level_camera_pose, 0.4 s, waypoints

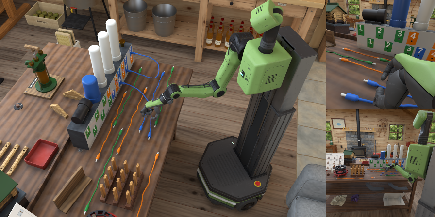R -81 1483 1172, -20 87 -45, -97 -12 21, 9, tips 17 30 107, 18 65 108, 6 43 74, -10 40 66. Base. Camera 2345, 0 76 65, 100 0 0
R480871543480587455403488521009t500500500i500500500m500500500r500500500 B500500500

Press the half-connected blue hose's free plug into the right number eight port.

R482877536484587454402490515009m500500501
